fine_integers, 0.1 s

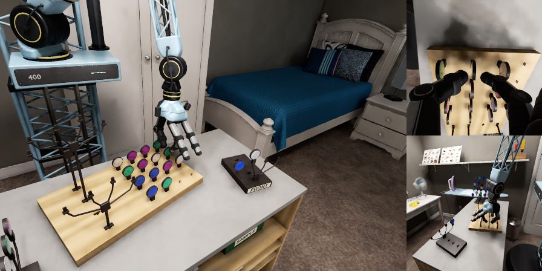R 471 304 90, 12 -12 -99, 96 28 8, 21, tips 0 -23 176, 30 124 157, 0 22 178, -30 125 157. Base. Camera 1136 -12 573, -70 50 -51, 53 84 9
47135,30359,8971,17891,23785,-325,2140,0,-2310,17579,3034,12436,15735,0,2160,17807,-3034,12468,15690,0,0,0

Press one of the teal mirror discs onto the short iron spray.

47142,30389,7851,17915,23776,-321,2224,0,-2350,17592,3034,12388,15800,0,2171,17802,-3034,12415,15750,-10,0,2
